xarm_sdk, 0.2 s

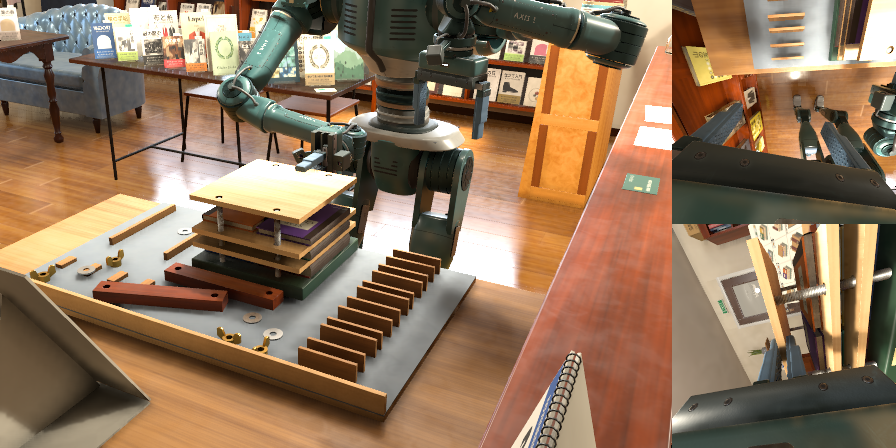R 487 48 155, 100 9 1, 1 0 -100, 9. L 390 286 264, 0 0 -100, -20 -98 0, 110. Base. Camera 1489 724 603, -78 -47 -42, -52 85 2
right.set_servo_cartesian([486.7, 48.1, 155.5, -89.5, 0.2, -85.0])
right.set_gripper_position(66)
left.set_servo_cartesian([390.4, 286.1, 264.1, -179.8, 0.1, -11.3])
left.set_gripper_position(850)
base.move(0.0, 0.0, 0.0)

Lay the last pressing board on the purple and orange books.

right.set_servo_cartesian([486.7, 48.1, 139.4, -89.0, 0.2, -85.0])
right.set_gripper_position(3)
left.set_servo_cartesian([390.2, 286.1, 264.2, -179.8, 0.0, -11.3])
base.move(0.1, 0.0, 0.0)
